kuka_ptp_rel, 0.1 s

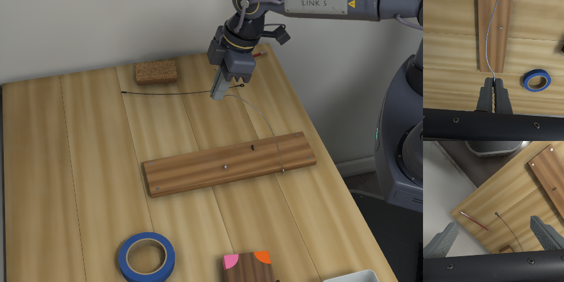R joints -28 28 8 79 -20 85 39, 445 -36 303, 0 0 -100, 0 100 0, 110. L joints -17 21 -15 88 -27 62 44, 524 274 255, 23 15 -96, -54 84 0, 3. Torso joints 499. Camera 311 1008 979, 19 -63 -75, -95 -32 3

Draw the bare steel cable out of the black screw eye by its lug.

L: PTP_REL {A1 2.56, A2 3.20, A3 0.14, A4 -2.48, A5 1.65, A6 -0.99, A7 -2.22}
L: GRIP(0.0)
